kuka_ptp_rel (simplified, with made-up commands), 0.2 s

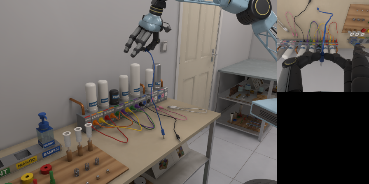R joints -66 38 26 50 -30 83 -32, 292 827 1271, 25 18 -95, -48 88 4, 7, tips 0 -18 158, 30 106 172, 0 13 160, -30 93 177. Torso joints 450. Base. Camera -698 1156 1415, 91 -27 -33, -29 -96 0

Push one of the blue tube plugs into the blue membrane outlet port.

PTP_REL {A1 5.04, A2 -3.46, A3 0.40, A4 7.78, A5 1.72, A6 -4.60, A7 -1.49}
GRIP(0.0)
SET_thumb({thumb_x 0.0, thumb_y 4.0, thumb_z -3.0})
SET_middle({middle_x 0.0, middle_y -6.0, middle_z -5.0})
SET_ring({ring_x 0.0, ring_y 1.3, ring_z -0.1})
